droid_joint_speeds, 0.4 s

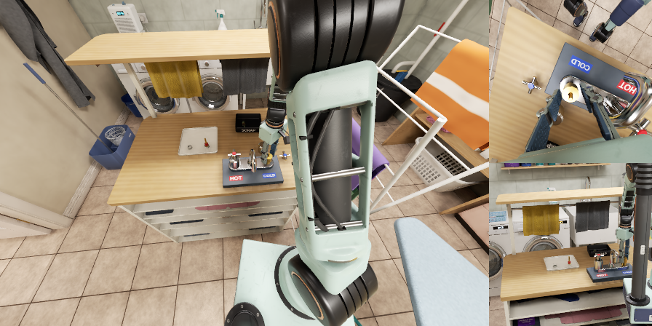R joints -37 28 -28 112 18 44 125, 463 108 90, 0 0 -100, -81 59 0, 46. Torso joints 367. Camera -6 146 645, 60 9 -80, 15 -99 0

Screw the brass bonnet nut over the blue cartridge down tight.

[0.42, -0.08, 0.52, 0.01, -0.35, -0.06, -1.95, 0.66, 0.000]
